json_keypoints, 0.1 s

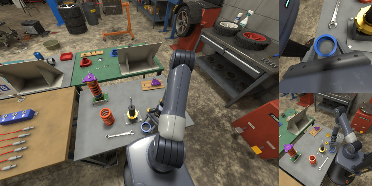R 268 8 47, -28 69 -67, 93 37 0, 73. Base. Head -16 52. Camera 14 132 802, 60 -17 -79, -27 -96 0
{"arm": {"points": [301.2, -74.7, 127.5, 224.7, -9.6, 46.9, 311.3, 25.1, 46.7]}, "base": [0.0, 0.0, 0.000], "head": [-0.272, 0.902]}

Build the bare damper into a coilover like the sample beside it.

{"arm": {"points": [301.3, -73.0, 174.0, 230.6, -4.5, 93.5, 309.8, 24.9, 93.3]}}
